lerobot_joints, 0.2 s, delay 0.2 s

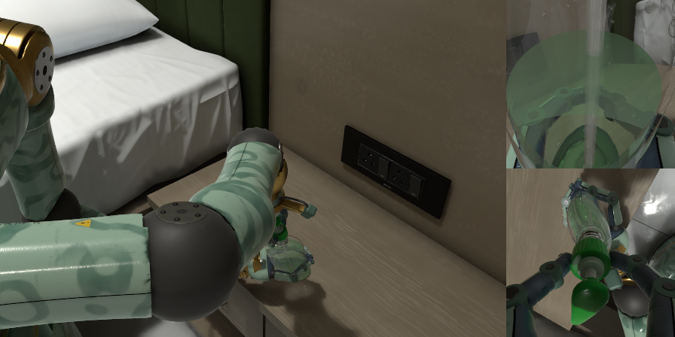R joints 105 -8 -107 79 79 -58 -157, 430 181 163, 17 26 -95, -33 -89 -31, 19, tips 0 -15 96, 0 15 96. L joints 8 8 -3 83 19 29 62, 479 206 82, 98 6 18, 11 -96 -26, 0, tips 0 5 94, 0 -2 93. Torso joints 62. Camera 442 -363 685, -7 80 -60, 100 8 -1
{"right_j1.pos": 105.4, "right_j2.pos": -8.2, "right_j3.pos": -106.6, "right_j4.pos": 79.4, "right_j5.pos": 78.6, "right_j6.pos": -58.1, "right_j7.pos": -156.7, "right_grip.pos": 23, "right_thumb_x.pos": 0.0, "right_thumb_y.pos": -15.1, "right_thumb_z.pos": 95.9, "right_index_x.pos": 0.0, "right_index_y.pos": 14.8, "right_index_z.pos": 96.1, "left_j1.pos": 8.2, "left_j2.pos": 7.5, "left_j3.pos": -3.3, "left_j4.pos": 83.3, "left_j5.pos": 19.4, "left_j6.pos": 28.7, "left_j7.pos": 62.5, "left_grip.pos": 0, "left_thumb_x.pos": 0.0, "left_thumb_y.pos": 4.9, "left_thumb_z.pos": 93.6, "left_index_x.pos": 0.0, "left_index_y.pos": -2.3, "left_index_z.pos": 93.1, "t1.pos": 62.3}

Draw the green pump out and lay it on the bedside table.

{"right_j1.pos": 115.5, "right_j2.pos": -2.1, "right_j3.pos": -101.6, "right_j4.pos": 91.9, "right_j5.pos": 84.3, "right_j6.pos": -63.4, "right_j7.pos": -152.8, "right_grip.pos": 5, "right_thumb_x.pos": 0.0, "right_thumb_y.pos": -2.0, "right_thumb_z.pos": 90.8, "right_index_x.pos": 0.0, "right_index_y.pos": -4.4, "right_index_z.pos": 87.9, "left_j1.pos": 8.2, "left_j2.pos": 7.5, "left_j3.pos": -3.2, "left_j4.pos": 83.5, "left_j5.pos": 19.4, "left_j6.pos": 28.6, "left_j7.pos": 62.5, "left_grip.pos": 0, "left_thumb_x.pos": 0.0, "left_thumb_y.pos": -18.7, "left_thumb_z.pos": 74.6, "left_index_x.pos": 0.0, "left_index_y.pos": 24.7, "left_index_z.pos": 70.0, "t1.pos": 62.0}
